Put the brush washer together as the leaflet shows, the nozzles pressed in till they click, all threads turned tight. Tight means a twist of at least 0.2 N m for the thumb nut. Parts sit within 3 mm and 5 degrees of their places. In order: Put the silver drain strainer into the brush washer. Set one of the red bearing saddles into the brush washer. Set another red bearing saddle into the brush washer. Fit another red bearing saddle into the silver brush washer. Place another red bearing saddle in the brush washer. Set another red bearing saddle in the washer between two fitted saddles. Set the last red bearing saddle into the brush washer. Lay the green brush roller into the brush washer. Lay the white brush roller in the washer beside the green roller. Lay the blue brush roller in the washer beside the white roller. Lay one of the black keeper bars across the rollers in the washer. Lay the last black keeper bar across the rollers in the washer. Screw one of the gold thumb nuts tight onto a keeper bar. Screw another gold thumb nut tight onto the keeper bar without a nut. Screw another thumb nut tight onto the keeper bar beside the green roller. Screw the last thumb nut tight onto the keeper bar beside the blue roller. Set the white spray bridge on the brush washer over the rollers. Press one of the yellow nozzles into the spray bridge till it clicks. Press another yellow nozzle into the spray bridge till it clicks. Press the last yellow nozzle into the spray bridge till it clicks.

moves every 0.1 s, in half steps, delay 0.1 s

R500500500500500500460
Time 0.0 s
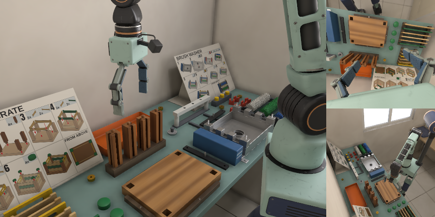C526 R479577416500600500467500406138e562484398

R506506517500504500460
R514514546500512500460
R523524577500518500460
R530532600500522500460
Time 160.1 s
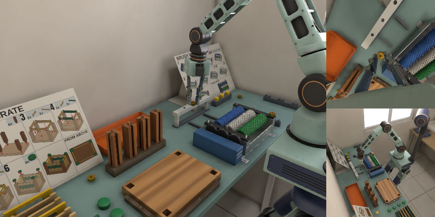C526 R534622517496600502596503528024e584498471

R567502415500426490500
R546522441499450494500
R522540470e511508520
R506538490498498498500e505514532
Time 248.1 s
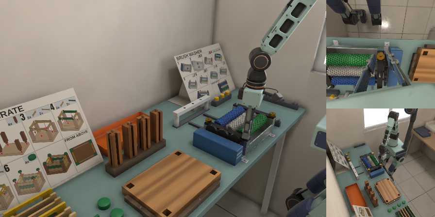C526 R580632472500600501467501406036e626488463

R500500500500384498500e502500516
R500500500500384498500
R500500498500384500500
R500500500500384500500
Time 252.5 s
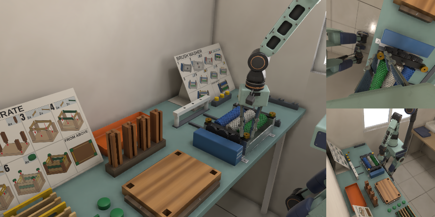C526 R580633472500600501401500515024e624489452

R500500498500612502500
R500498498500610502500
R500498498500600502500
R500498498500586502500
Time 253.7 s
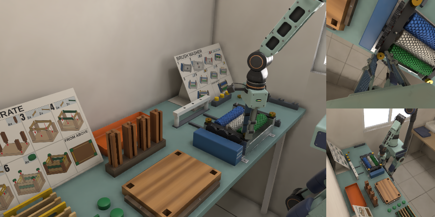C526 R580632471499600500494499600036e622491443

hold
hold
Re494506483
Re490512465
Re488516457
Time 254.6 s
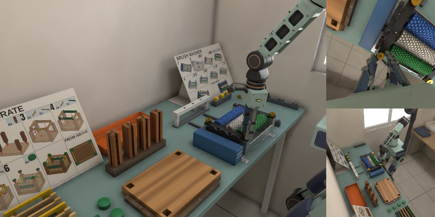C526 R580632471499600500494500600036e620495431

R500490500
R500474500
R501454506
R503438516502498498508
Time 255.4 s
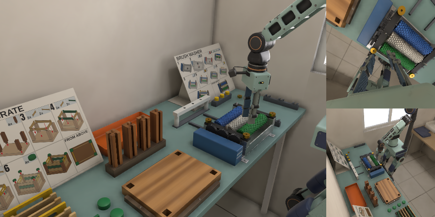C526 R582619482500600501481499598044e626492431

R525508619500454500500
R527510621502454498500
R527508623502454498500
R525508621502454500500
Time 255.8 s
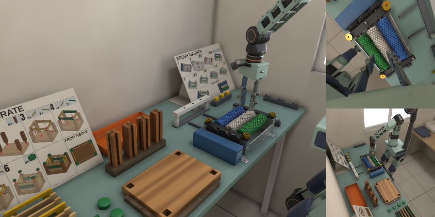C526 R588619508500600500448500586044e618492450

R525508621502454502500
R527508619502454500500
R527508619502454500500e476530585
R527508621500456500500
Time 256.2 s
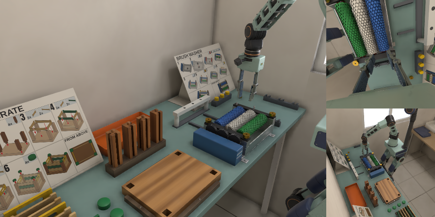C526 R593621535500600500422500562044e612497469

R525508621500456500500
R525508621502454502500
R527508619502454502500
R527508619502454500500
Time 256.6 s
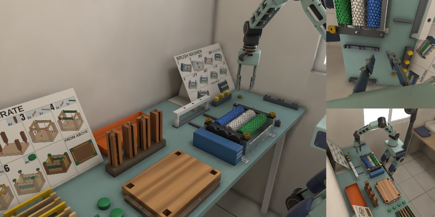C526 R598623559500600499407501536044e609505490

R525508619502454500500
R525508619502454502500e517558586
R525512619502454502500
R524520616502454500500
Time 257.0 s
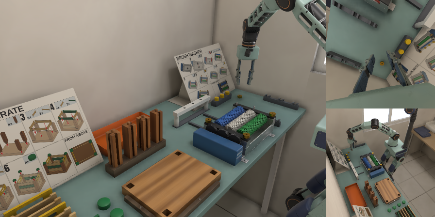C526 R605625589500600500400500497044e613517510

R519548592502464500500
R512582563502478502500
R505588530502490502500
R500572508
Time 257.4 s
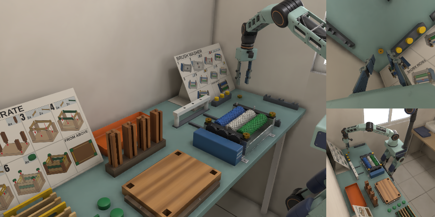C526 R609632608500600499404500472044e619534528

R498542500
R498518498
R498504500
hold
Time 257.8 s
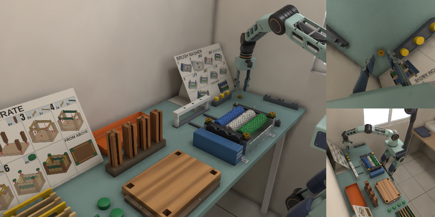C526 R609646610500600500405500469044e618540530

R500502500
hold
hold
R500516498500506500500
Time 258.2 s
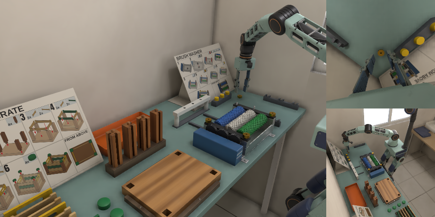C526 R609646610500600501405500469044e618540530

R498532498500510500500
R498536498
R500528498500502500500
R502516500
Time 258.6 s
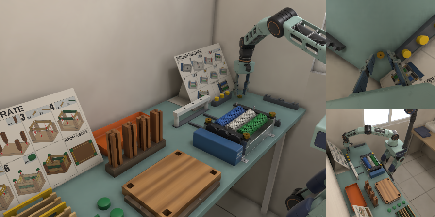C526 R609651610500600500404500473044e618543531

R500506500
hold
R500498500500502500460
R500500500500502500460
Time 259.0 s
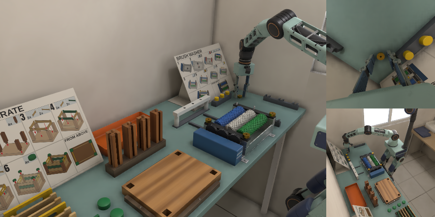C526 R609654610500600501403500474044e618544532

R500500500500500500460
R500500500500500500462
R500500500
hold
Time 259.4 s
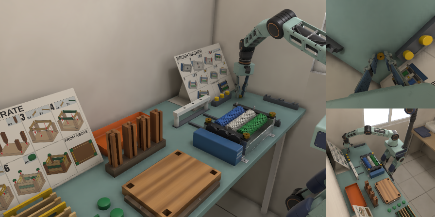C526 R609653610500600501403500474025e618544532

hold
hold
R500488500
R500476498500498500500
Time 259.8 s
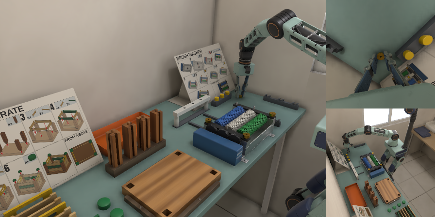C526 R609653610500600501403500475024e618544532

R496466493500486500500
R494462483500470500500
R488464464500444500500e494450473
R484470448500418498500
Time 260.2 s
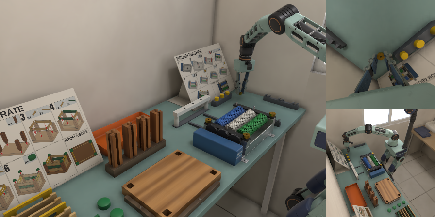C526 R608647608500600501407500464024e618538529

R480474439500404498500
R480474437498402498500
R480472437498400498500
R480472437498398498500
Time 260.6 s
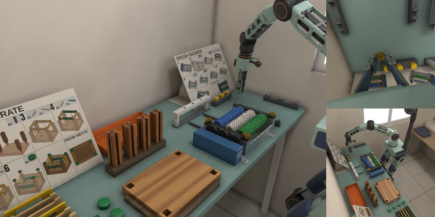C526 R604641595500600501451501413024e619524522

R479472435498398498500
R480474437500400498500
R480474437500400500500e520456469
R480472437498398500500
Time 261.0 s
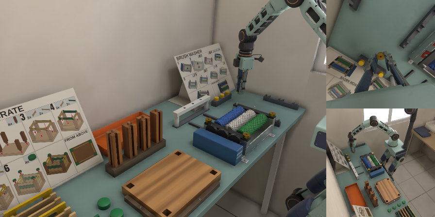C526 R600635581500600501525501403024e623512514

R480472437498400498500
R480474437498400498500
R478474437500400498500
R480474437500400498500
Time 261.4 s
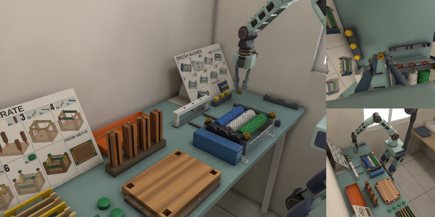C526 R595629567500600501586501449024e629503508

R480474437498400498500
R480476439498402500500
R481482445498406500500
R484494454500414500500
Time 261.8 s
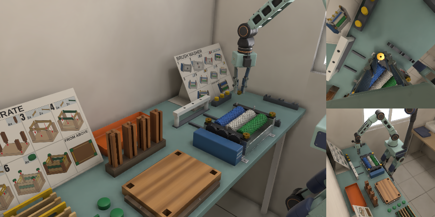C526 R591624555500600501599500514024e635497502

R489518470500446500500e514504515
R494536481498480500500e508514529
R498530492498496500500e504514526
R499516496e503508516
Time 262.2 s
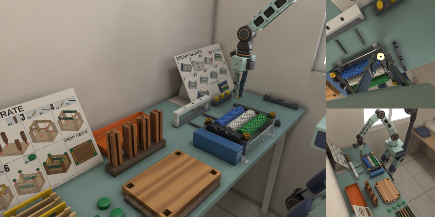C526 R588626546500600501579500561024e638497504

Re506504509
R500502500
hold
hold
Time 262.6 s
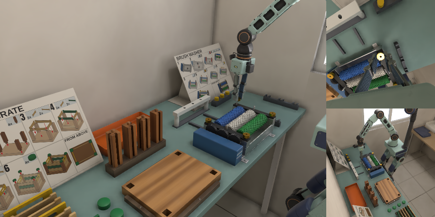C526 R588628545500600501579500561024e639498506

R500500500
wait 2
R498504500
R498508500500500498500
R498514500
R500516500
